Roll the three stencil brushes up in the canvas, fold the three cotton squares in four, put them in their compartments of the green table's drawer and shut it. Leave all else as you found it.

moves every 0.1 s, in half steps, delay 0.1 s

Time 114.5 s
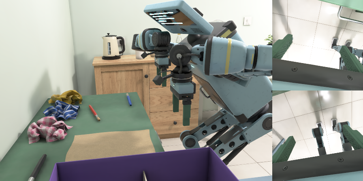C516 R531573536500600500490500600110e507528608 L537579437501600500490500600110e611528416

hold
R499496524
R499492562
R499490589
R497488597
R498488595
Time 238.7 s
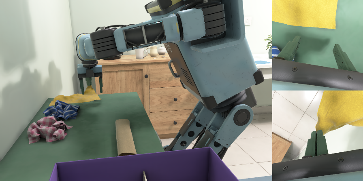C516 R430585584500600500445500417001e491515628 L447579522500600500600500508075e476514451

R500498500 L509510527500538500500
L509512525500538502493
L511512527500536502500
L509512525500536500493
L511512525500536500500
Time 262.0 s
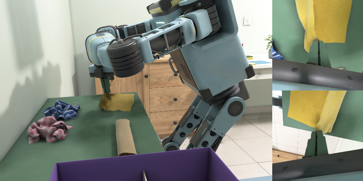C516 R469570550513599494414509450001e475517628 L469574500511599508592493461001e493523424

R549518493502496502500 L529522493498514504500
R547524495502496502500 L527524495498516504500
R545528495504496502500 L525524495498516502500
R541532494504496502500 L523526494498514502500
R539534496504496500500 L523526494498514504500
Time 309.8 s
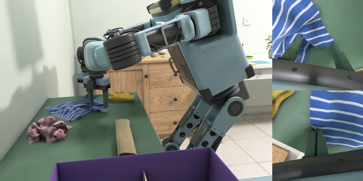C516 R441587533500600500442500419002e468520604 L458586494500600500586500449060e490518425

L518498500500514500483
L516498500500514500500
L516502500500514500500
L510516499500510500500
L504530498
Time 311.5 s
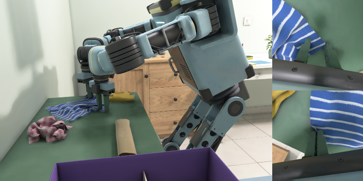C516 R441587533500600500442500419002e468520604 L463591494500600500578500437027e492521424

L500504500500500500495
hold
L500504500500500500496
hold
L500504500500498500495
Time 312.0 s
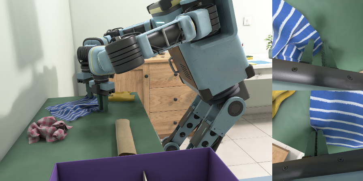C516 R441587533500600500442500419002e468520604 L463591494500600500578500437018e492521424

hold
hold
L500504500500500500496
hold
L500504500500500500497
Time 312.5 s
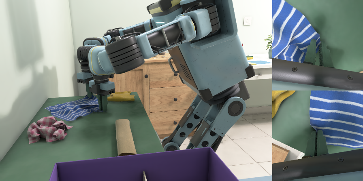C516 R441587533500600500442500419002e468520604 L463591494500600500578500438010e492521424

hold
L500504500500500500506
hold
hold
L500504500500500500497
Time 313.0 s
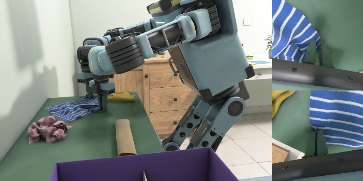C516 R441587533500600500442500419002e468520604 L463591494500600500578500438010e492521424

hold
L500504500500500500506
hold
hold
L502504498500500500497
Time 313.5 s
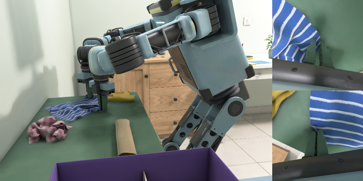C516 R441587533500600500442500419002e468520604 L463591494500600500578500438009e492521424

hold
hold
L500504500500500498506
hold
hold
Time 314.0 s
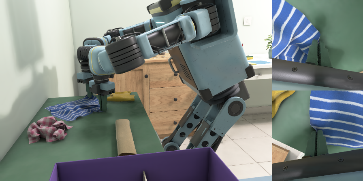C516 R441587533500600500442500419002e468520604 L463591494500600500578500438004e492521423

hold
L500504500500500500497
hold
hold
L502504500500500500504
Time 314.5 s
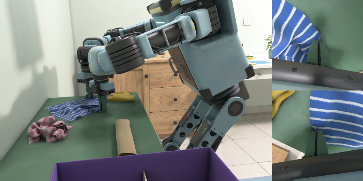C516 R441587533500600500442500419002e468520604 L463591494500600500578500438003e492521424

L502504500500500500495
hold
L500504498
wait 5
L500504498500500500512
hold
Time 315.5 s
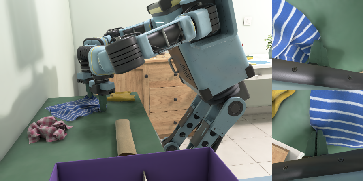C516 R441587533500600500442500419002e468520604 L463591494500600500578500438000e492521423

hold
hold
L500504500498500500512
hold
hold
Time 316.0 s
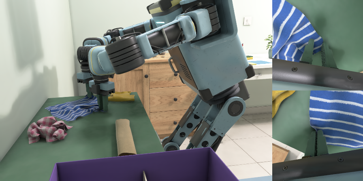C516 R441587533500600500442500419002e468520604 L463591494500600500578500438023e492521424

hold
L502504498500500500512
hold
hold
L500504500
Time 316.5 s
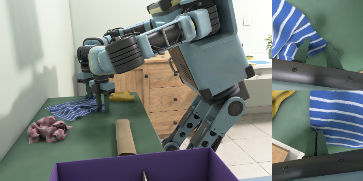C516 R441587533500600500442500419002e468520604 L463591494500600500578500438035e492521424

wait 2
L500498500
L500494500500500500511e498490500
L497494506
L493496511
L495502510
L498506502
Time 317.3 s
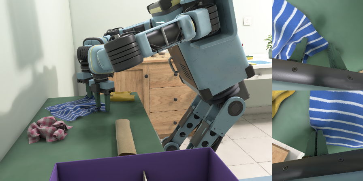C516 R441587533500600500442500419002e468520604 L462590495500600500578500438046e491519425

L500508498
L500508500
hold
L500506500500500500497
L500506500502500500494
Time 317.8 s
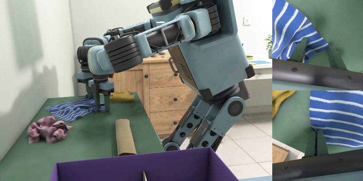C516 R441587533500600500442500418002e468520604 L462591495500600500578500438046e491520425

hold
hold
L500506500500500500495
hold
hold
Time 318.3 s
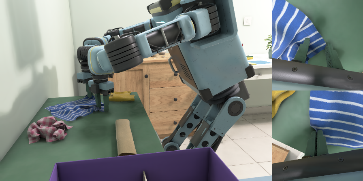C516 R441587533500600500442500419002e468520604 L462591495500600500578500438036e491520425

L500506500500500500495
hold
hold
L500506500502500500494
hold
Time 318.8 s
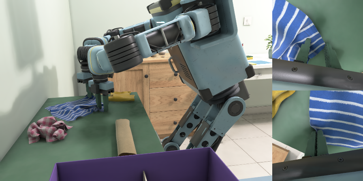C516 R441587533500600500442500419002e468520604 L462591495500600500578500437031e491520425

hold
L500506498500500500495
hold
L500506500500500500495
hold
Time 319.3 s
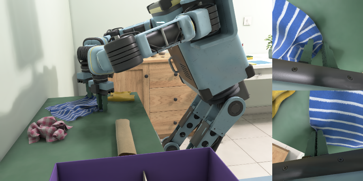C516 R441587533500600500442500419002e468520604 L462591495500600500578500437021e491520425

hold
hold
L500506500500500500494
hold
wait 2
L500506498500500500497
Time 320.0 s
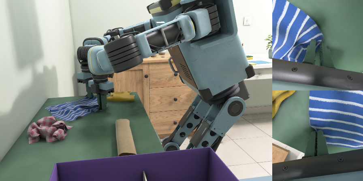C516 R441587533500600500442500419002e468520604 L462591495500600500578500437010e491520425

hold
hold
hold
L500506498500498500495
hold
hold
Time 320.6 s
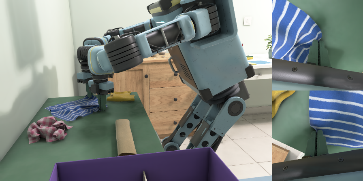C516 R441587533500600500442500419002e468520604 L462591495499600500578500438001e491520425

hold
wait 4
R502490502500486500500 L500494498500488498500
R506480505500470500500 L500482498500476498500
R505474507500464500500 L500472500500472500500
R507474507500466498500 L500470500500472500500
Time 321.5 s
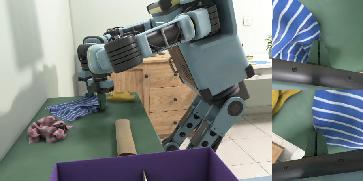C516 R442584534499600500457500410002e467518606 L462588495500600500586500449001e491519424

R511458509500486498500e495472514 L498470498500470500500
R515442510500508500500e496464518 L498468498500474500500
R517434510500518500500 L496456498500492500500
R519432510500520500500 L490440495500510500500
R519436512502520498500 L491436493500518500500
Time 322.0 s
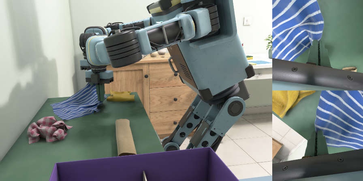C516 R445570537500600500456499410002e467512609 L461578494500600500593500462001e491516423

R517434510500520498500 L491432493500520500500e495458493
R514436505500514500500 L491432493500520500500e494456495
R510438505500508500500 L490432495500518500500
R508440503500506500500 L494436497500514500500
R508442501500506498500 L496440498500510498500
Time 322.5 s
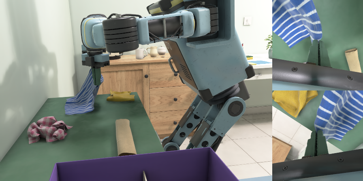C516 R449553539500600500444499417002e467504613 L458560493500600500585501447001e490506422

R508442501500506498500e498464496 L498442500500506500500
R508440501500506500500 L500442500500504500500
R508440503500504500500 L500440502500506500500
R508442503500504500500 L500440500500506500500
R508442503500506500500 L498440500500506500500
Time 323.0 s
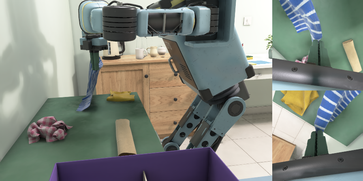C516 R451537539500600500440500420002e467495613 L458543493500600500581500441001e489498422

R508444501500506500500e504458500 L498442500
R504466500e504464500 L500442500500506500500
L500446500500506500500
L498466500e499476506
hold
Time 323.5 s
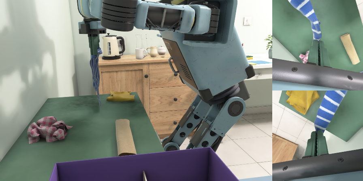C516 R452527540500600500438500422002e467488613 L458528492500600500578500438001e489490423

R500500500
hold
hold
hold
hold
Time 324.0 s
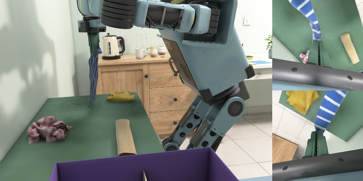C516 R452527540500600500438500422002e467488613 L457528492500600500578500438001e489489423

hold
hold
hold
hold
hold
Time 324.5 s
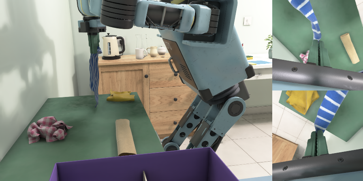C516 R452527540500600500438500422002e467488613 L457528492500600500578500438001e489489423

hold
hold
hold
hold
hold
